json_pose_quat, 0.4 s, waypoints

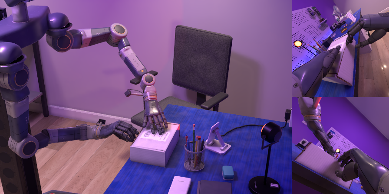R 457 30 804, 89 -10 -44, 43 -6 90, 22, tips 15 31 124, 22 75 127, 4 61 125, -13 62 122, -28 64 110. L 522 124 787, 11 -23 -97, -38 89 -26, 28, tips 56 -104 74, 25 -142 99, -4 -152 103, -19 -143 99, -39 -123 85. Base. Camera 865 -1363 1722, -21 87 -45, 97 23 -2
{"right": {"position": [0.457, 0.030, 0.804], "rotation": [0.392, 0.637, 0.560, 0.355], "gripper": 0.022, "thumb": [0.015, 0.031, 0.124], "index": [0.022, 0.075, 0.127], "middle": [0.004, 0.061, 0.125], "ring": [-0.013, 0.062, 0.122], "little": [-0.028, 0.064, 0.110]}, "left": {"position": [0.522, 0.124, 0.787], "rotation": [0.029, -0.201, 0.971, -0.126], "gripper": 0.028, "thumb": [0.056, -0.104, 0.074], "index": [0.025, -0.142, 0.099], "middle": [-0.004, -0.152, 0.103], "ring": [-0.019, -0.143, 0.099], "little": [-0.039, -0.123, 0.085]}, "base": [0.000, 0.000, 0.000]}

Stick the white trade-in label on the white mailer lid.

{"right": {"position": [0.462, 0.027, 0.795], "rotation": [0.384, 0.641, 0.570, 0.341], "gripper": 0.007, "index": [0.020, 0.045, 0.119], "middle": [0.004, 0.062, 0.125], "little": [-0.028, 0.064, 0.109]}, "left": {"position": [0.473, 0.129, 0.780], "rotation": [0.022, -0.195, 0.974, -0.112], "gripper": 0.013, "thumb": [0.055, -0.104, 0.074], "index": [0.027, -0.143, 0.097], "middle": [0.005, -0.143, 0.112], "ring": [-0.017, -0.144, 0.098]}}
